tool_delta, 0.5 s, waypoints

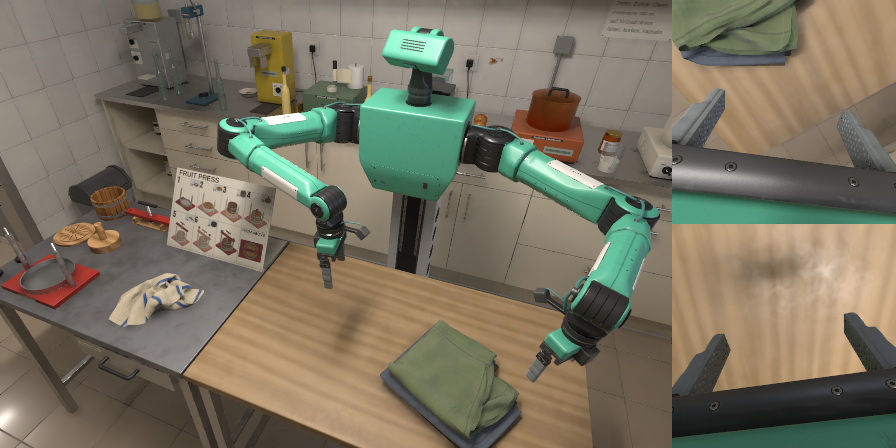R -6 746 837, 8 100 -4, -29 -2 -96, 108. L 458 754 541, -6 99 12, 90 0 44, 106. Camera 985, 0 58 82, 100 0 0

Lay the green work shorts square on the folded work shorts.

R435444482502491478500 L512552493499496509503
